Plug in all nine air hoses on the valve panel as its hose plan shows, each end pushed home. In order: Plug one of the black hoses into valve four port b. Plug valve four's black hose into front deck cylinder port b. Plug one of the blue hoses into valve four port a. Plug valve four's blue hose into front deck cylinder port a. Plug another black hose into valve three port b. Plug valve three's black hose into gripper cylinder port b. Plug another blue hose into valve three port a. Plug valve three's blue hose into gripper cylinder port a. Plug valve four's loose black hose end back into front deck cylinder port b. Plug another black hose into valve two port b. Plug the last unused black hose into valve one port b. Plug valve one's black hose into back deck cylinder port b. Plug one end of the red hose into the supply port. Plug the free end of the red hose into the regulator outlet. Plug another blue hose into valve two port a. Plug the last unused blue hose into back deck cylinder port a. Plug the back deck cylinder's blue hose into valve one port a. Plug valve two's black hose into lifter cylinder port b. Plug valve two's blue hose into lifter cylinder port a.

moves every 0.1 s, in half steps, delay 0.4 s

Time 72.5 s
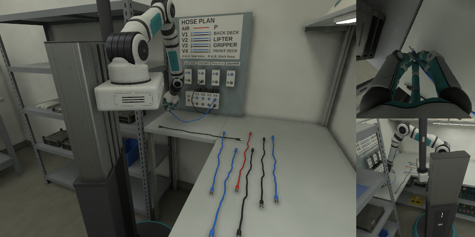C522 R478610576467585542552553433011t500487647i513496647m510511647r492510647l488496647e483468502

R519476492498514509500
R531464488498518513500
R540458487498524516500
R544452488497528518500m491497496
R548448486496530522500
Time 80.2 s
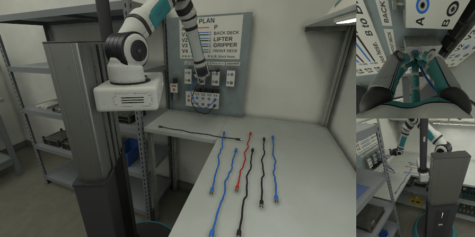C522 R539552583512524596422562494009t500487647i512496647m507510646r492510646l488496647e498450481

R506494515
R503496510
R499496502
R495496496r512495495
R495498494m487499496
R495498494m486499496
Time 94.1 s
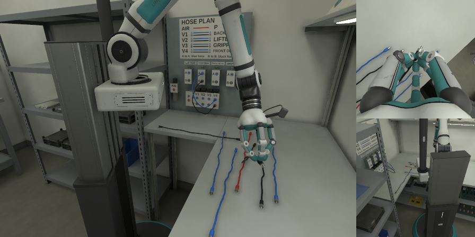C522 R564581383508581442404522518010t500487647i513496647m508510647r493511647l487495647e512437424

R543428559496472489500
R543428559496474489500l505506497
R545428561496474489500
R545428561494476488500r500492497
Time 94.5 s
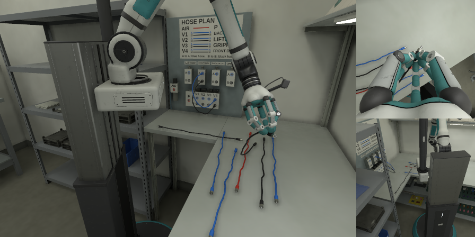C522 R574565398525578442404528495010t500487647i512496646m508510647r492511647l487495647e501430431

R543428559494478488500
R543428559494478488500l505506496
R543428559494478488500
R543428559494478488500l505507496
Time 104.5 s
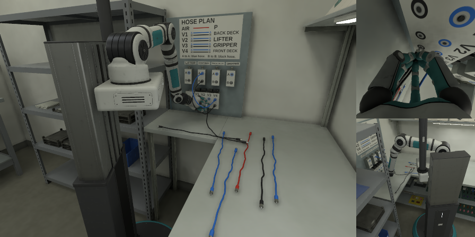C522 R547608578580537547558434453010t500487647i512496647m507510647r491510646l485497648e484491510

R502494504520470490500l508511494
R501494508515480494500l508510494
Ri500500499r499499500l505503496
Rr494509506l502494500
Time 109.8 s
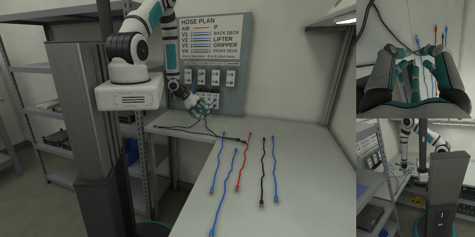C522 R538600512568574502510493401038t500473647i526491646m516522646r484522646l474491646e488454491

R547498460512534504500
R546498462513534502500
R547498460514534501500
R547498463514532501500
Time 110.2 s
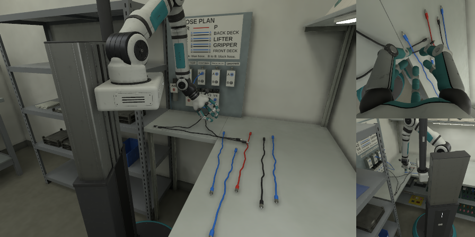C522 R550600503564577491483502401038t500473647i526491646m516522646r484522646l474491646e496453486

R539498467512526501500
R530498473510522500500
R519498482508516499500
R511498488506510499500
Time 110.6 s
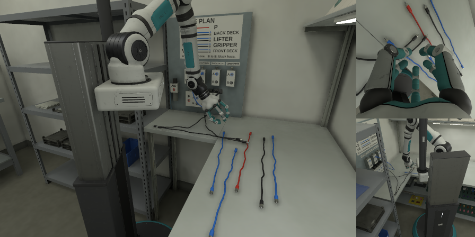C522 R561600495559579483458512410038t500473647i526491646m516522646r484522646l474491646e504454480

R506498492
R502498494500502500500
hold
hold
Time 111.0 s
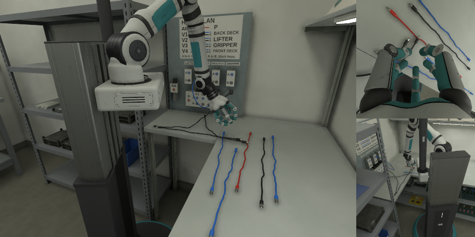C522 R567600490555581480445518418038t500473647i526491646m516522646r484522646l474491646e507454477

hold
R508508493t500496500i504499500m503503500r498503500l497499500
R521522486500500503500t500495500m503504500r497503500l496499500
R533534479501498506500
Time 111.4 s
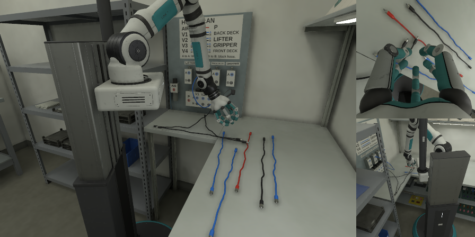C522 R568600490555581480444518419038t500473647i526491646m516522646r484522646l474491646e508454477

R542542477504498505500
R547550473504498505500
R549552474502496504500
R538544479502496504500
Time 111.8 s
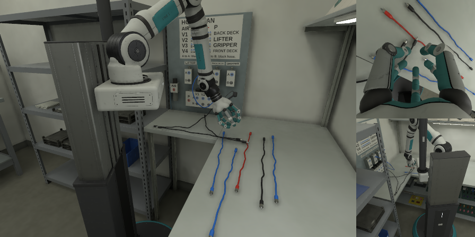C522 R572605487553582480444517419046t500469647i529490646m518525646r482525646l471490646e512458476

R524536485
R513528490
R505522494
R501512498
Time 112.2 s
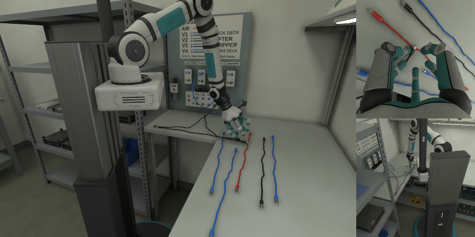C522 R582616483551584482445516418047t500468647i530490646m519526646r481525646l470490646e520466473

R500508500
R500506503
R502504504
R502502507
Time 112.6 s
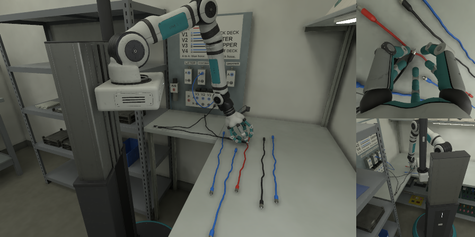C522 R585622481550585483445516418047t500468647i530490646m519526646r481525646l470490646e525473473

R501500508
R500498507
R499496504t500502500i499500500m500499500r501499500l501500500
R497498500t500501500r501500500
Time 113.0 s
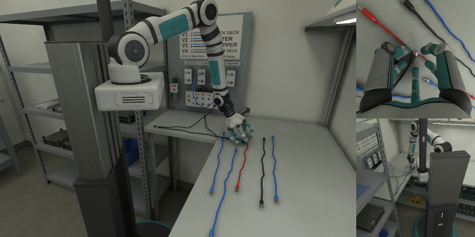C522 R586623483550585483445516418047t500468647i530490646m519526646r481525646l470490646e525475473

R495500496t500504498i495502498m497495498r503496498l506502498
R492500494t500501500i500500501m500500501r500500501l501500500
R491500496t500504501i497501501m498498501r502497501l503501501
R491502496i498501501m498498501l502501501
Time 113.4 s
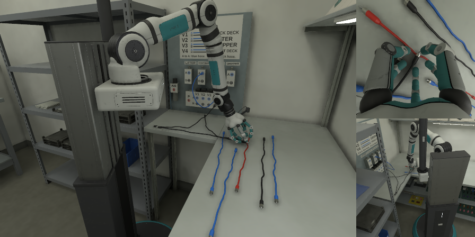C522 R586624484550585483445516418046t500469647i529490646m519525646r482525646l471490646e525475474

R491504496t500505500i495502500m496496500r503495500l505502500
R492502497t500506500i495502500m497496500r503495500l505502500
R494502498t500507500i494502500m496495500r504494500l506502500
R494502498t500507500i492502500m495493500r505493500l508502500
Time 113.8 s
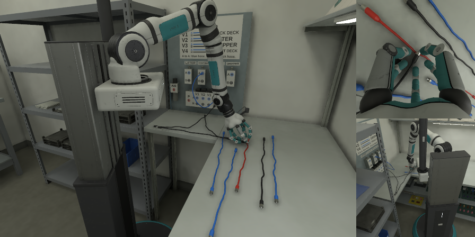C522 R585624484550585483445516418040t500473647i527491647m517523647r483523647l474491647e525475474

R494500501t500506500i495502500m497495500r504495500l505501500
R496500499t500506500i495502500m497495500r504495500l505502500
Rt500501499i498501499m499498499r502498499l501501499
Rt500504498i493502497m496494497r504494497l507502497
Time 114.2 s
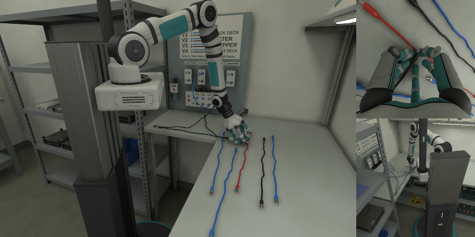C522 R584625484550585483445516418026t500480647i521493647m513518647r487517647l480494647e525476475

Rt500502500i498500500m499498500r502497499l502501500
Rt500499500i500499500m500501500r501499499l500501500
Rt500502499i497501498m498497498r502495497l504503498
Rt500506497i491503496m494493496r506490495l509504495
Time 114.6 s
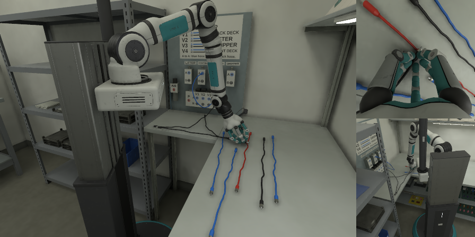C522 R583626484550585483445516418016t500485646i515495646m510513646r491513647l484494646e525476475

hold
Rt500504498i495502498m497496498r503492496l506504497
Rt500502499r503493496
Rt500498501i504499502m501502502r498500500l500502501
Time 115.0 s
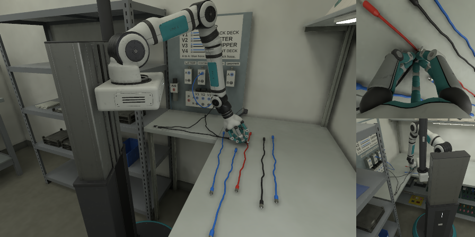C522 R583626484550585483445516418009t500488645i512496644m507510644r493512646l487494645e525476475

Rt500500501i499500500m499500500r501496498l501503499
R497496498t500503498i495502497m497496497r503492495l506504496
R497492498t500505497i492503496m495494496r505490495l508504495
R496488499t500500501i501500501m501501501r499498500l499502501
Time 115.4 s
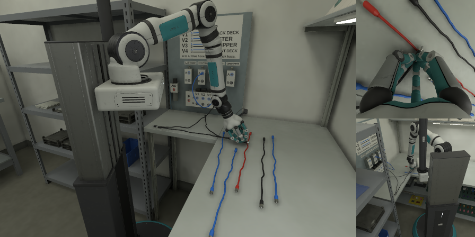C522 R583626484550585483445516418007t500488645i510496645m507509645r494511646l488494646e525476475

R494484501t500502499i498501499m498498499r501495497l503503498
R493474500t500504498i495502497m497496497r503493495l506504496
R490462500t500499500i501500501m501501501r499498500l501502500
R486450502l500502501
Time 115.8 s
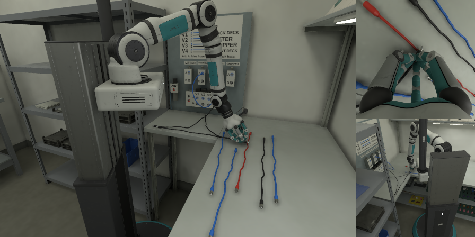C522 R583624484550585483445516418008t500488645i511496645m507509645r494512646l488494646e524475475

R485444504r498497500l500503501
R488450503
R490462500r499496499l502503499
R493476500r499495499l502504499
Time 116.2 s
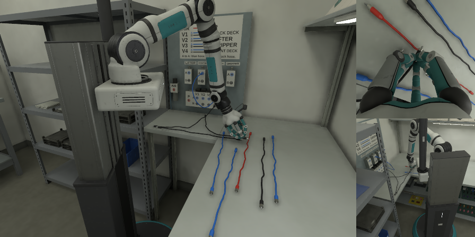C522 R581617484550585483445516418011t500487646i512496646m507510646r493513647l487494647e521468474

R496488499l503504499
Rr500494498
hold
Rr500493497l504504498
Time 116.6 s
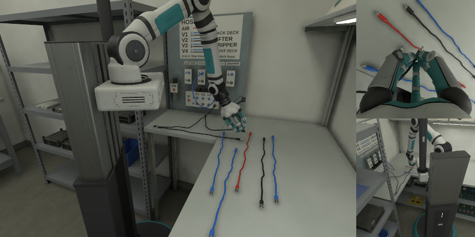C522 R579609485550585483445516418011t500487646i513496647m508511647r492513648l486495647e518461473

hold
R501496498r499492497l504505497
R516488499502500497500
R536478502502500494500r499492496
R556468505500498490500r499491496
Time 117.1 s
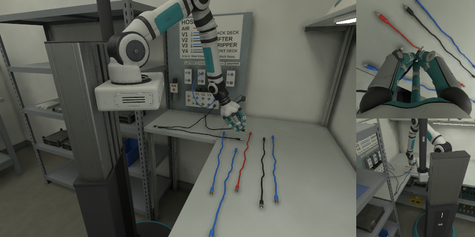C522 R579608485550585483445516418011t500487646i513496647m508511647r493513648l487495648e517460473

R571460505501498486500
R582454506502498484500l504506497
R588450508502498484500r499490496
R591450508500498483500
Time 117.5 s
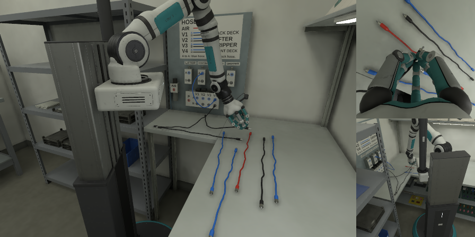C522 R587604486554583484446519418011t500487646i513496647m508511647r493512647l487495647e518460471

R591450508499498482500r498490496
R590450507499498482500
R590448507499498482500r498489496l504507497
R590450510499498482500
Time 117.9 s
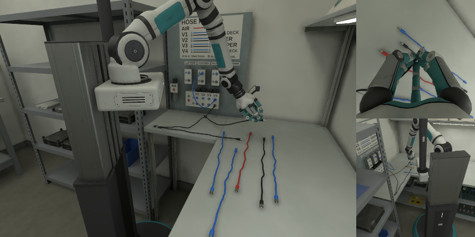C522 R607594489564576485450526417011t500487646i513496647m508511647r493512647l487495647e520460468

R590450510499498482500
R590450507499498482500r498489495l505507496
R591448508497498480500
R590450510498498479500r498488495l505508496
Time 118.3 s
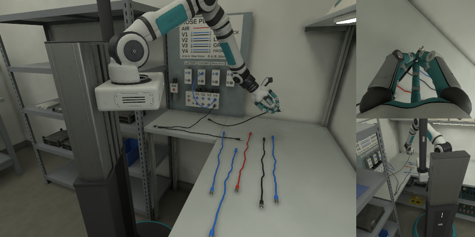C522 R628582491573566485455531416011t500487646i513496647m508511647r493512647l487495647e524464466

R586450512497498478500
R572446516490494480500
R548448526484490485500
R492468531478488496500
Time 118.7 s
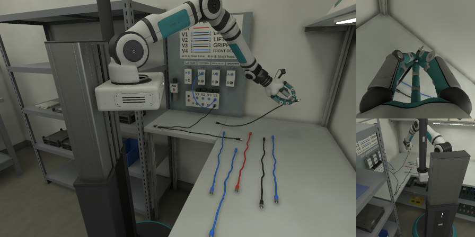C522 R650572494582555485461536416010t500487646i513496647m508511647r493511647l487495647e528472466

R436492529474486505500i499500500r498488495l505509496
R407504525473484513500
R397512521476484515500r498487495
R396518520478484516500
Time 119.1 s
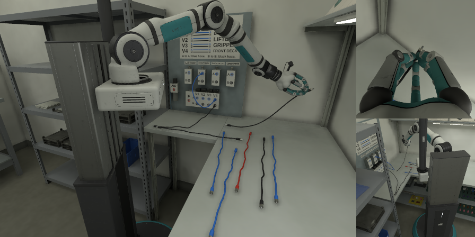C522 R659562500588546485469529409010t500487646i513496647m508511647r492511647l487495647e529476468

R394520518476484515500r499487495
R394520518478484513500i499500499l505510496
R394518518478482513500
R394518518478482513500i500500499
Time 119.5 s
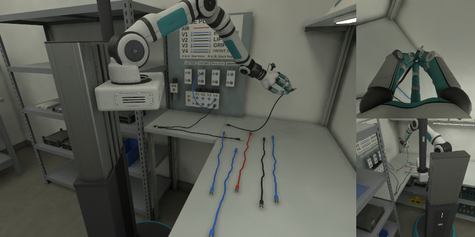C522 R637565505585551487480508402010t500487646i512496647m508511647r492511647l487495647e521464471

R395520517478482513500r499487494l506510496
R395520517479480512500
R395518517479478512500l506511496
R394518518477478510500r499486494
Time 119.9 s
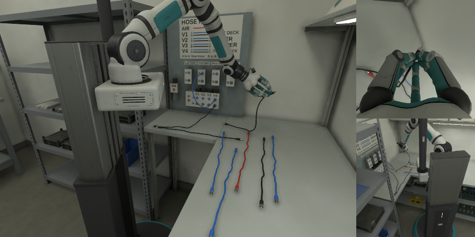C522 R614569510582556489494489401010t500487646i512496646m508511647r492511647l487495647e512456474

R396520520478478509500i500500501
R397520518478476509500
R397518518477474508500
R397518518478474506500r499486493l505511495
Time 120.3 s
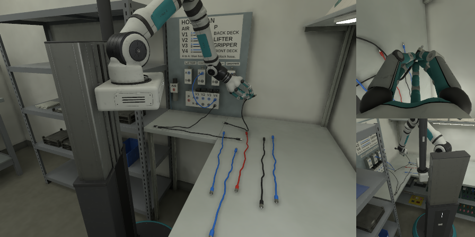C522 R591574514579561492512473405010t500487646i512496646m508511647r492511647l488495647e503450477

R397520518479472504500
R400518518479472504500
R401516516479472504500i499501499r499485493
R402516517480470503500
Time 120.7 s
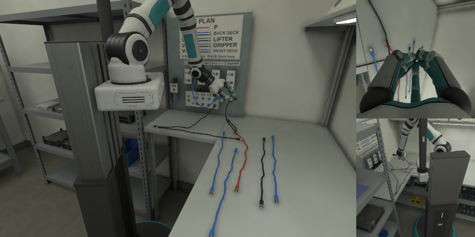C522 R568579518577564497531458415010t500487646i513496647m508511647r492511647l488496647e494448482

R404518518480470503500
R407518518482470501500r500485493l504511496
R411518519483468500500
R417520525481468498500
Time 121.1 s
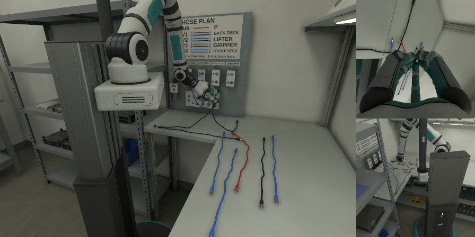C522 R546583522576565504550446432010t500487646i512496647m508511647r492511647l488496646e483447487

R422522534482470497500
R438528553486470495500
R459532572490472493500r500484492
R495532584496482492500l504512496
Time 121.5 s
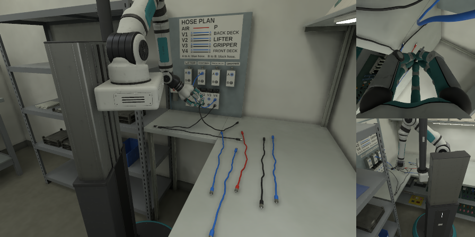C522 R526587528574566512563437455010t500487646i512496647m508511647r492511647l488496646e472448492

R527530587502492491500
R550528584506498492500l503512496
R559526579509502492500r501484492
R562526574512504491500i499500500
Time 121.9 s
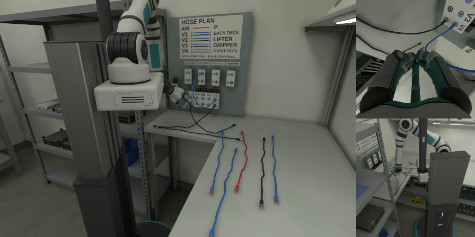C522 R517594543575563521566430472010t500487646i512496647m508511647r492511647l488496646e466457500

R564528568514504491500
R565528556516506492500r501484491
R563526542518508493500
R550518530515508496500r501483491
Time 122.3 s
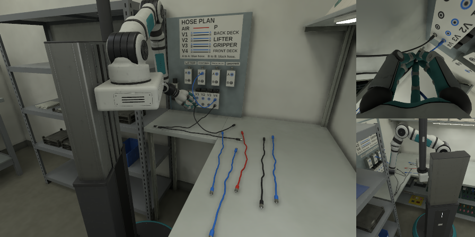C522 R527600560579557524562428469010t500487646i512496647m508511647r492511647l488496646e470468506

R536512522511504498500
R521504516508502499500i499500499
R510500510
R504498505l502513496
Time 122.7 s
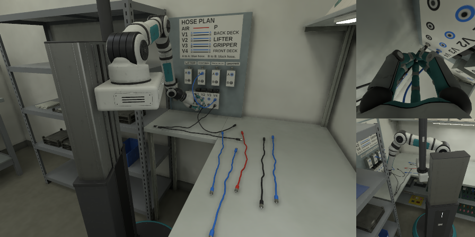C522 R541607573583550525556429457010t500487646i512496647m508511647r492511647l488496646e477485511

R503498500r502483491
hold
Rl502513497
hold
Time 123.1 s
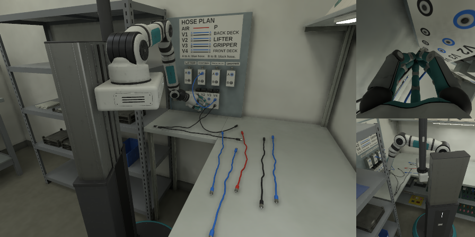C522 R544608576584549526555430454010t500487646i512496646m508511647r492511647l488496646e479488511

R498498499
hold
Ri500500501
Ri500500501
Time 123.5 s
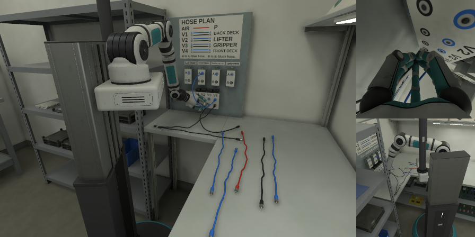C522 R545608576583549526555430454010t500487646i512496646m508511647r492511647l488496646e479488511

R503498500497498500500i499500500
R508498503493494502500i500500499
R511498506492494504500r503482490
R506498505
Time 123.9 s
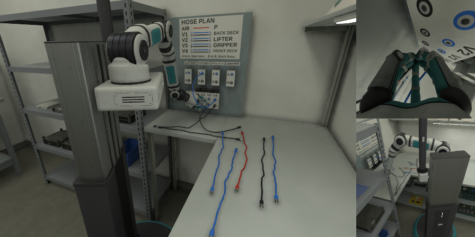C522 R545608576583549526555430454010t500487646i513496647m508511647r492511647l488496646e479488511

R502498504499498502500l501513497
R500498503
R503496502
R504498505
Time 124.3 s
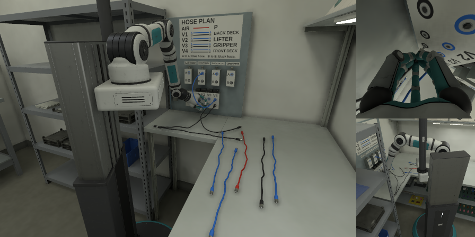C522 R546608578582551526558429459010t500487646i513496646m508511647r492511647l488496646e481488510

R502498504504496498500
R500496500512488494500i499500501r504482490
R502496497520480493500
R501498496523476492500r505482489
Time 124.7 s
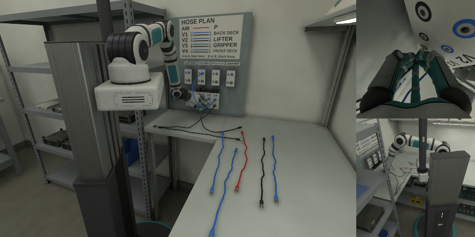C522 R547608579581552527558430459011t500487646i513496646m508511647r491511647l488496647e481489510

R500498497522474491500
R500498497522474491500i500500499r506482489
R498498499523476492500l503513497
R498498499523476492500
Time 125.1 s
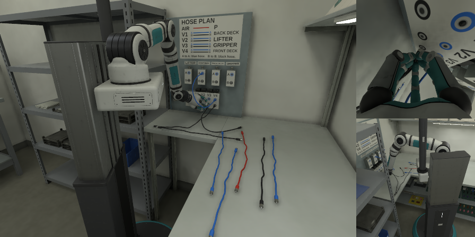C522 R547608578579544542560432458011t500487646i512496647m508511647r491511647l487496647e483488510

R500498500524474491500
R502498501524474491500r507482488l503513496
R502498501520478493500
R500496503
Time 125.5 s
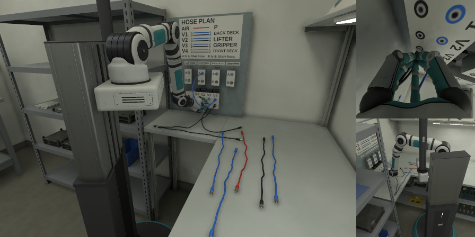C522 R546608578572532562564435459011t500487646i512496647m508511647r491511647l487496647e489492508

R499496504504494498500r507482488
Rl502512496
hold
Rr507482488
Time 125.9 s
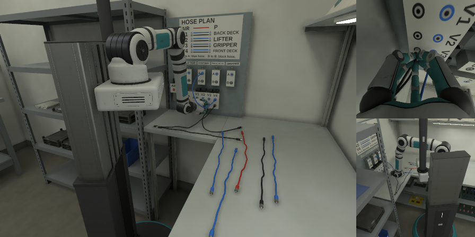C522 R546608578564520574567437460010t500487646i513496646m508511647r491510647l488497647e494497507

Rr508482489
R501492508r508483489
R504492515l502512497
R506490519
R506490522
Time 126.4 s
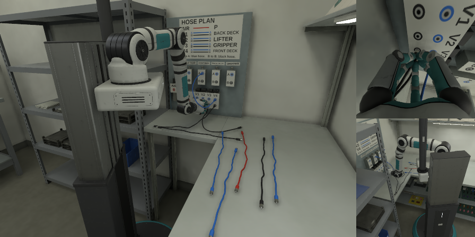C522 R546608578563520575567437460010t500487646i513496646m508511647r492510646l488496646e495497506

R508490523
R507490525l501513498
R507492520r508484490
R506490519
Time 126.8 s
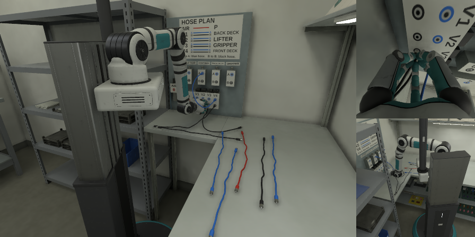C522 R546608579563521575567437460010t500487646i513496646m508511647r492510646l488496646e495497507

hold
Rl501512498
hold
Rl500512498
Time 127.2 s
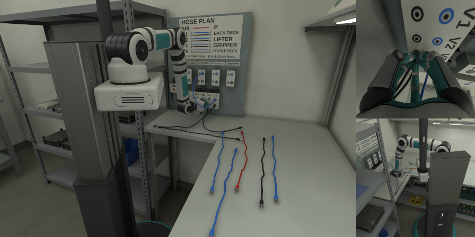C522 R547608580564521574567437460010t500487646i513496646m508511647r492510646l488496646e494497507

Rr509484490
hold
hold
R505492514
